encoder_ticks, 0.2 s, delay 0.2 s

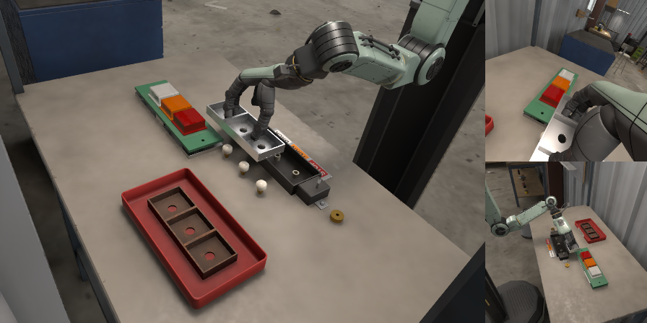R joints 11 1 112 -38 -98 87, 498 -210 95, 26 -7 -96, -23 -97 1, 66, tips 19 14 149, 30 98 150, 8 99 150, -14 52 68. Torso joints 761. Base. Camera 1071 214 597, -61 -44 -65, -65 75 10
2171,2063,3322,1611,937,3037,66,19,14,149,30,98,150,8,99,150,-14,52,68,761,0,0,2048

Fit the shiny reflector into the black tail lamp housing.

2052,1986,3388,1585,867,3142,51,22,34,146,30,87,149,8,89,148,-14,52,68,761,0,0,2048
